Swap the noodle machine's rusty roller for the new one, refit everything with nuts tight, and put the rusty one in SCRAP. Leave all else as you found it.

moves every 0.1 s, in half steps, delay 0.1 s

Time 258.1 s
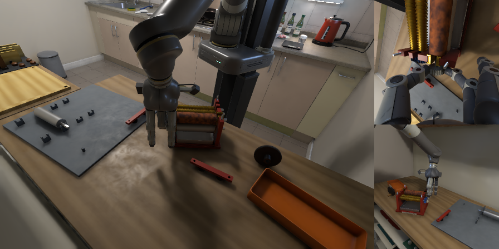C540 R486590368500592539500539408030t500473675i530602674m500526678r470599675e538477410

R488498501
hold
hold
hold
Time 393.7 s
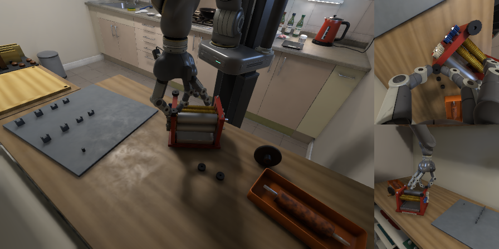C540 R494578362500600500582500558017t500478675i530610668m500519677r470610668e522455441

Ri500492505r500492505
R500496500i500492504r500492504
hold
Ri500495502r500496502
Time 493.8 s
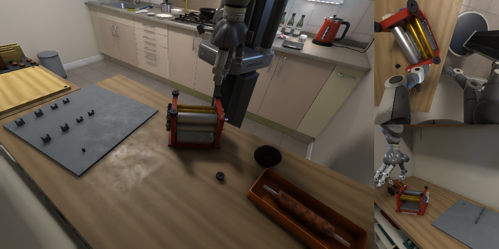C540 R533564391501600500543500590035t500470676i530624657m500528678r470625657e556441471

hold
hold
R500500500t500493500m500508500
Rt500484500m500516500
Rt500477500m500523500
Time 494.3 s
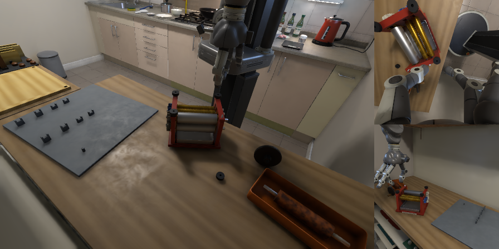C540 R533564391501600500543500590041t500467676i530624657m500532678r470625657e556441471

Rt500473500m500526500
Rt500471500m500527500
Rt500470500m500528500
Rt500470499m500528499
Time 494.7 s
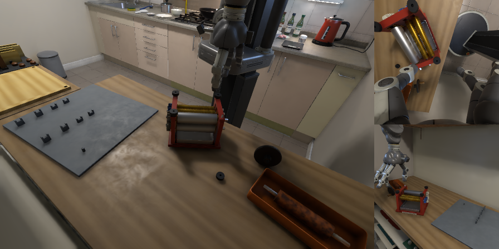C540 R533564391501600500543500590102t500437677i530624657m500563679r470625657e556441471

Rt500478500m500523499
Rm500514499
Rt500495501
R501498498500496500500t500506501m500492500
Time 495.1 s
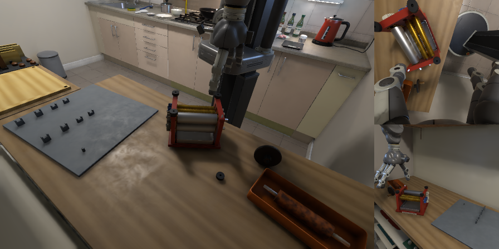C540 R533564391501600500543500590152t500412677i530624657m500590678r470625657e556441471

R502496492499484502500t500513499m500487500
R501496478499468502500t500509498m500488500e510504483
R500498462500448500500t500507498m500489500
R498500451500434500500t500505499m500488500
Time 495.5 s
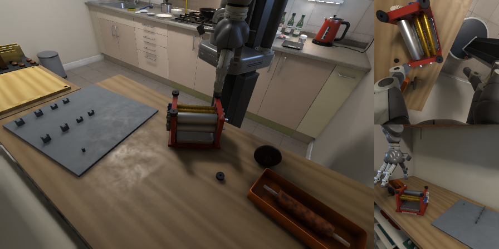C540 R534563388500600500526500597131t500422676i530624657m500577678r470625657e557441469

R500500447500426500500t500506500m500488500
R499500445500422500500t500506500m500488500
R498500442500418500500t500507500m500488500
R499500440498414499500t500508500m500488500
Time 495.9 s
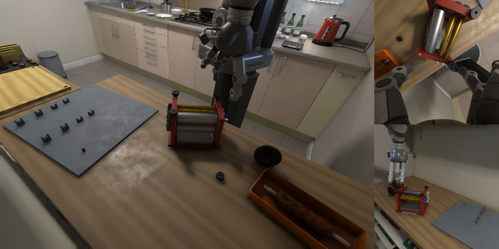C540 R533563376500600501468499595111t500429676i530624657m500563678r470625657e563444457

R498500437498412499500t500508500m500488500
R498498437498410499500t500509500m500488500
R499500436498408499500t500509500m500488500
R498502433498406499500t500509500m500488500
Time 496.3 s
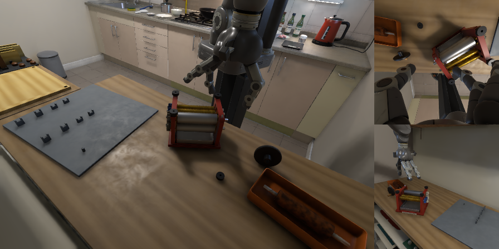C540 R533563361500600500415500552087t500437676i530624657m500548678r470625657e563449446

R498504433500406500500t500509500m500488500
R499510431500406500500t500509500m500488500
R499520431498404499500t500509500m500489500e485532447
R498530433498404499500t500511500m500495500
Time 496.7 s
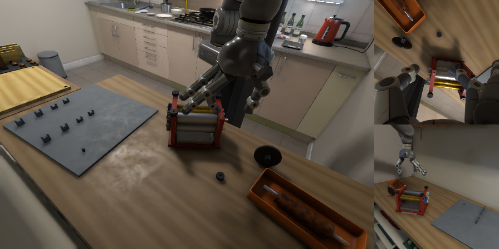C540 R533565346500600501402500481064t500447676i530624657m500534678r470625657e560455433

R499544436498408499500t500512500m500496500
R499564440498416499500t500512500
R498582451498430499500t500512499
R498592466498452499500t500505499m500498499
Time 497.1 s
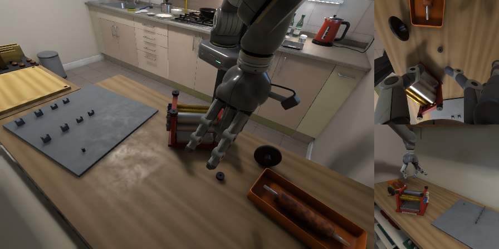C540 R533577332500600501436501423046t500459676i530625657m500529678r470625657e555465420

R499594482496474500500t500509498i500497503m500485496r500498502
R501590494496490500500t500505500i500501500m500499500r500499500
R500576500497498501500m500503501
R499558502t500503501i500501499r500502498
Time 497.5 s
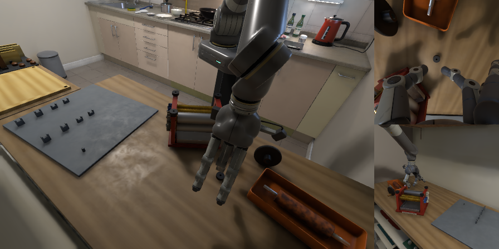C540 R533597328500600501451501413031t500467675i530625657m500522677r470622659e551475410

R499536502r500503497
R499514502i500501499r500503497
Rr500505496
hold
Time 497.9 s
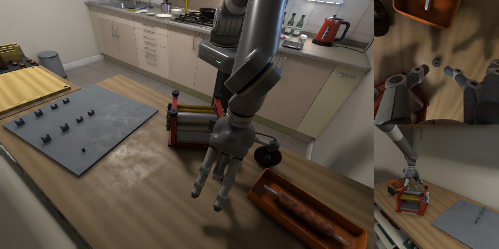C540 R533604328500600500451500413035t500470676i530623659m500528678r470620661e551478408

Rr500505496
Rr500504497
Rr500502498
hold
hold
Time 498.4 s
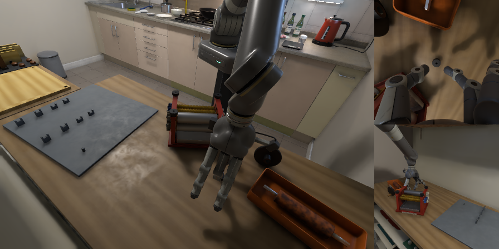C540 R533603328500600500451500413035t500470676i530623659m500528678r470625657e551478408

R502512501
R503526499500498500500
R501532498
R500528500
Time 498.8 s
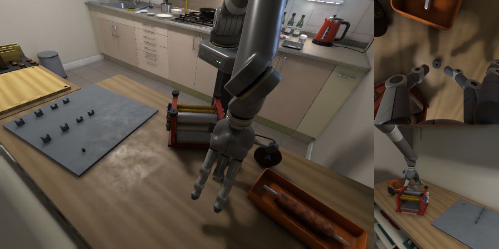C540 R533606328500600500452500412035t500470676i530623659m500528678r470623659e551480407

R499524502
R499520502
R500510500
R500502500
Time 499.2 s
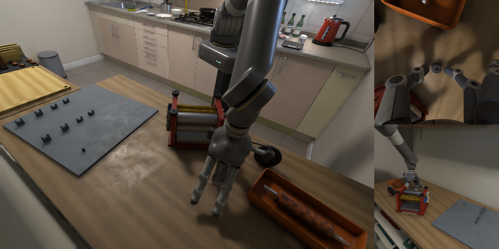C540 R533612328500600500452500412035t500470676i530623659m500528678r470623659e551483405

hold
hold
Rt500506500m500495500r500502498
hold
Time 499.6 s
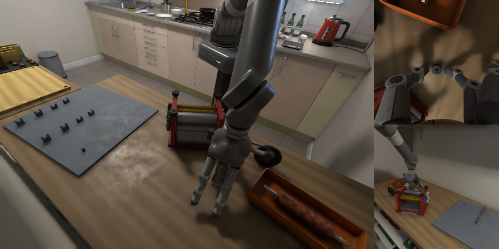C540 R533612328500600500452500412035t500470676i530623659m500528678r470623659e551483404

hold
Rt500506500m500495500
Rt500506500m500495500
hold
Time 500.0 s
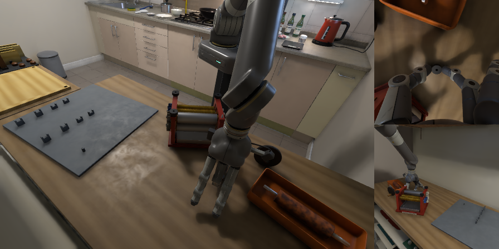C540 R533612328500600500452500412023t500476676i530623659m500522678r470622660e551483404

Rt500505498i500501499m500492497r500502498
Rt500515493i500498502m500475489r500499501
Rt500525487i500494505m500461479r500495504
Rt500527486i500491507m500459477r500492506
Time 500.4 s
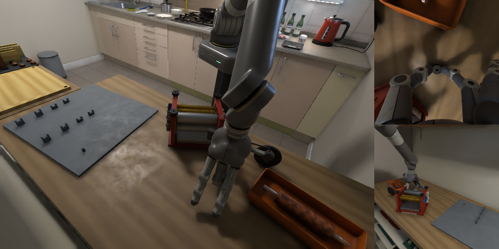C540 R533612328500600500452500412018t500479675i530621660m500521677r470621661e551483405

Rt500527487i500491507m500458477r500491507
Rt500526488i500494504r500492506
Ri500497502r500492505
Rr500496503
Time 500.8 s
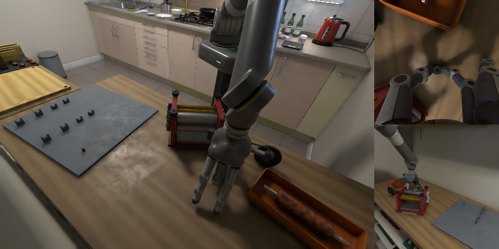C540 R533612328500600500452500412017t500481675i530608670m500521677r470611668e551483404

Rr500497502
R500490500r500496502e505498503
R500474500i500502499r500499501e507490508
R500452500r500499501e504476515
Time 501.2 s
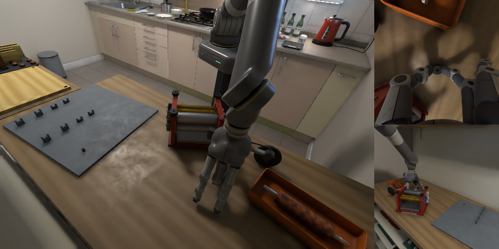C540 R533611328500600500452500412017t500481675i530606672m500521677r470605672e551483405

R499430502r500498501e503466523
R499414506500492500500t500525488r500500499e501458531
R501402512500476500500e497452540
R501402522503452499500e487448547
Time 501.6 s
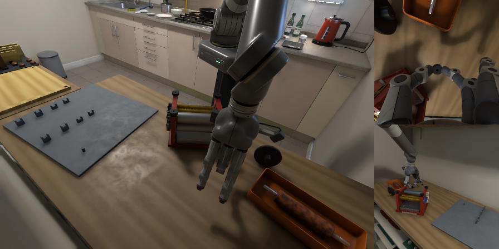C540 R533594329500600499456499410017t500481675i530608671m500521677r470601675e552475410

R499412537503424499500e480446553
R500430544502404501500
R501448547502398501500
R501464547502398501500
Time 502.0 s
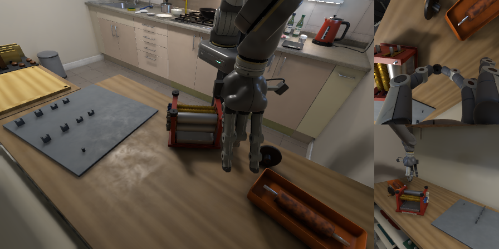C540 R533576337500600499516499401017t500481675i530608671m500521677r470601675e548463422

R501476547502398501500
R501482547503396499500
R501486547503396499500
R499492546500398500500
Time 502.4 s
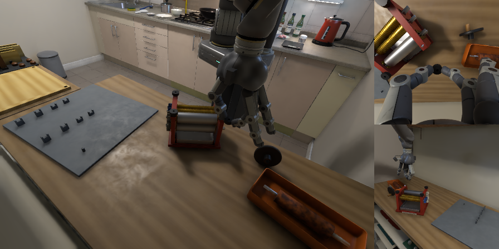C540 R533571347500600500582500443017t500481675i530608671m500521677r470601675e543455433

R501494547500398500500
R501496545502402501500
R500498542502408501500e495486531
R499500535500424500500e499488526
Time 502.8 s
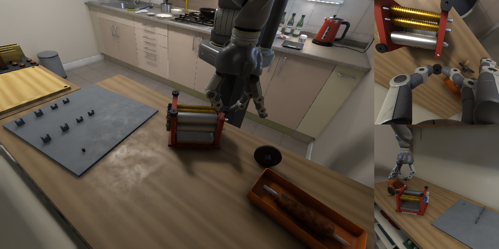C540 R533570357500600500598500517017t500481675i530608671m500521677r470601675e539451442

R502500525500444500500
R500500515502466501500
R500500504503488499500
hold
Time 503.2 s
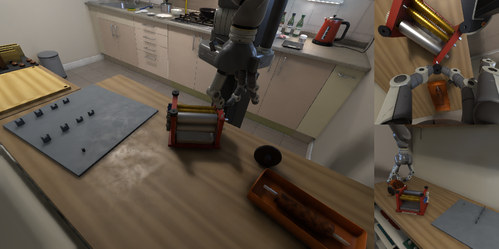C540 R533570362500600500585500552017t500481675i530608671m500521677r470601675e538449446

hold
hold
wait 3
Rt500525489i500507495m500457476r500507496
Ri500508494
